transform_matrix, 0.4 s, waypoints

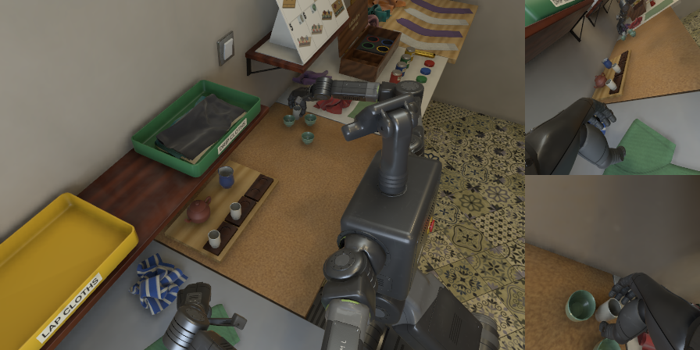R 558 -556 49, 13 -10 -99, 89 -42 16, 46, tips 15 16 124, 21 77 125, 4 78 125, -13 77 121, -27 79 109. L 349 392 125, 6 -8 -99, -56 82 -10, 46, tips 15 -16 124, 21 -77 125, 4 -78 125, -13 -78 122, -28 -80 109. Base. Camera 13 690 1047, 35 -60 -72, -87 -49 0
right matrix: 0.434 0.892 0.130 0.558 0.900 -0.423 -0.099 -0.556 -0.033 0.160 -0.987 0.049; gripper: 0.046; thumb: 0.015 0.016 0.124; index: 0.021 0.077 0.125; middle: 0.004 0.078 0.125; ring: -0.013 0.077 0.121; little: -0.027 0.079 0.109
left matrix: -0.826 -0.560 0.061 0.349 -0.563 0.822 -0.082 0.392 -0.005 -0.102 -0.995 0.125; gripper: 0.046; thumb: 0.015 -0.016 0.124; index: 0.021 -0.077 0.125; middle: 0.004 -0.078 0.125; ring: -0.013 -0.078 0.122; little: -0.028 -0.080 0.109
base: 0.000 0.000 0.000

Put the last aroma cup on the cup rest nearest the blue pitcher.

right matrix: 0.434 0.892 0.130 0.558 0.900 -0.424 -0.099 -0.556 -0.033 0.160 -0.987 0.049; gripper: 0.032; thumb: 0.015 0.024 0.124; index: 0.021 0.072 0.125; middle: 0.004 0.074 0.125; ring: -0.013 0.075 0.121; little: -0.027 0.078 0.109
left thumb: 0.015 -0.017 0.124; middle: 0.004 -0.077 0.125
